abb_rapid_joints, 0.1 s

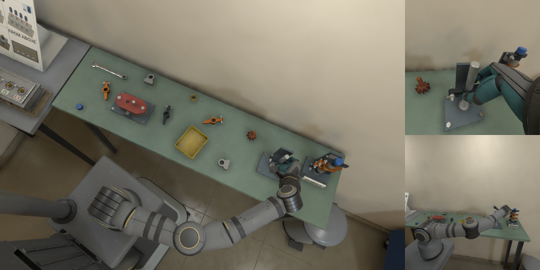R joints 83 82 88 55 -50 57 1, 529 -370 111, 23 48 -84, 90 -44 0, 12, tips 12 22 104, 13 55 105, 6 38 53. Torso joints 532. Base. Camera 138 -218 1084, 29 13 -95, 58 -81 6
MoveAbsJ [82.8,81.5,88.0,55.3,-49.8,56.6,0.6], vmax, fine, tool0;
g_MoveTo 11.8;
Set_thumb [12.2,22.2,104.2];
Set_index [12.7,55.3,105.2];
Set_middle [5.5,37.7,53.2];
Set_torso [532.4];
Set_base [0.0,0.0,0.0];

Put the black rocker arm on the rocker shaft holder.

MoveAbsJ [83.6,85.6,85.2,57.4,-50.4,52.0,-1.6], vmax, fine, tool0;
g_MoveTo 0.0;
Set_thumb [13.8,38.5,99.4];
Set_index [15.2,39.4,100.2];
Set_middle [5.5,37.2,53.8];
Set_base [0.1,0.1,0.0];
